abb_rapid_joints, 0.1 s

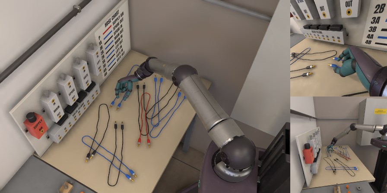R joints 48 86 -2 40 -115 -69 119, 607 -332 50, 7 71 -71, 100 -10 0, 11, tips 15 28 124, 15 65 125, 6 43 75, -10 40 66, -21 39 60. Torso joints 791. Base. Camera 245 507 1280, 16 -57 -80, -96 -27 0
MoveAbsJ [47.9,85.9,-2.4,39.8,-114.9,-68.8,119.5], vmax, fine, tool0;
g_MoveTo 11.1;
Set_thumb [15.0,28.2,124.2];
Set_index [15.3,65.5,125.1];
Set_middle [6.1,43.2,74.7];
Set_ring [-9.9,40.2,66.1];
Set_little [-21.3,39.4,60.0];
Set_torso [790.9];
Set_base [0.0,0.0,0.0];

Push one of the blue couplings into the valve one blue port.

MoveAbsJ [46.6,86.6,-1.6,43.0,-113.5,-65.8,116.4], vmax, fine, tool0;
g_MoveTo 11.2;
Set_thumb [15.5,28.0,124.4];
Set_index [15.2,66.1,125.1];
Set_middle [6.0,43.1,74.7];
Set_ring [-9.9,40.2,66.8];
Set_little [-21.0,39.5,60.1];
Set_base [-0.1,0.0,0.0];
